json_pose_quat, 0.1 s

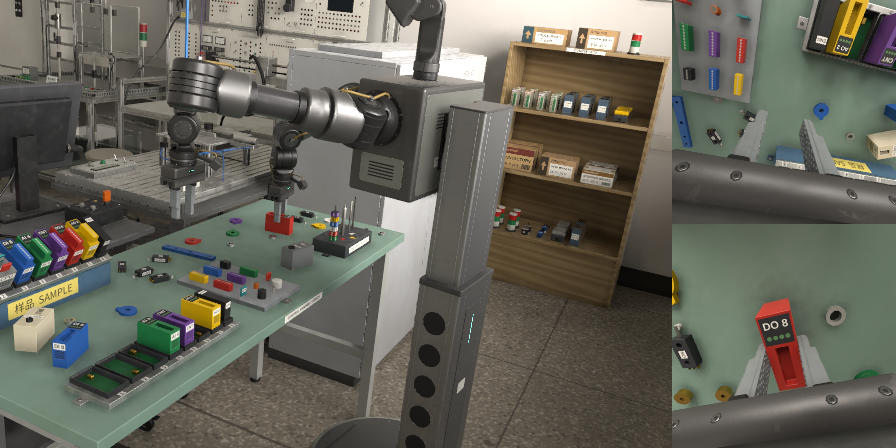R 610 -177 52, 0 0 -100, -25 97 0, 32. L 435 438 242, 0 0 -100, -11 99 0, 39. Base. Camera -720 1555 761, 51 -80 -31, -82 -56 9
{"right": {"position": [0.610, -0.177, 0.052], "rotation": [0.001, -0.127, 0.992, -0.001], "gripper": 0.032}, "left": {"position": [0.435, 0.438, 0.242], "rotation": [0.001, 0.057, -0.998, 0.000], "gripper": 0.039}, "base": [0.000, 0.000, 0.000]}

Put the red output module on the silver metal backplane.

{"right": {"position": [0.609, -0.177, 0.059], "rotation": [0.001, -0.133, 0.991, -0.001], "gripper": 0.023}, "left": {"position": [0.435, 0.438, 0.241]}}
